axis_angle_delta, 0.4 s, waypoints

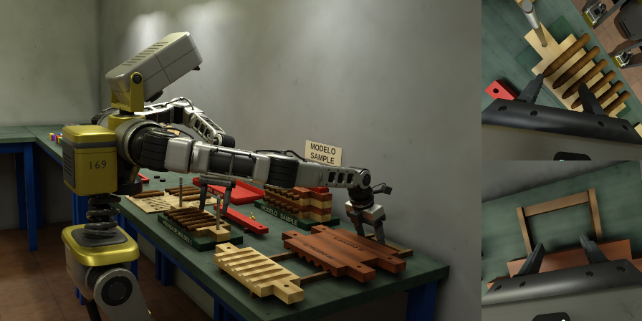R 660 -367 903, 38 0 -93, 0 -100 0, 70. L 307 -28 951, -26 -18 -95, -60 80 1, 68. Base. Camera -404 -1316 1400, 52 83 -19, 85 -53 3

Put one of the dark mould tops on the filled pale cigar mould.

right position: -8.0 -0.1 -0.4; rotation: -0.06 1.00 0.00 4.2; gripper: 7.0
left position: 4.7 -11.9 -0.7; rotation: -0.17 0.11 0.98 33.4
base: 0.0 0.0 0.0
